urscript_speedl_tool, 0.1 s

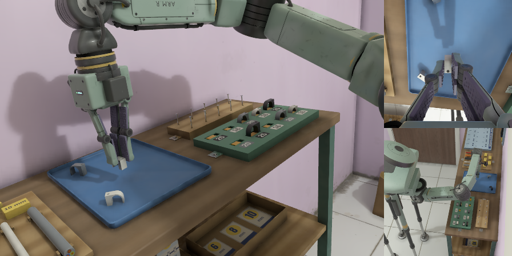R -161 206 499, 0 100 0, 62 0 79, 12. Base. Camera 268, -4 33 94, 99 13 0

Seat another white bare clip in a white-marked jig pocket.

speedl(in_tool([-0.139, 0.237, -0.043, 0.02, 0.02, -1.09]), a=5)
rq_move(239)
set_base([0.000, 0.000, 0.00])
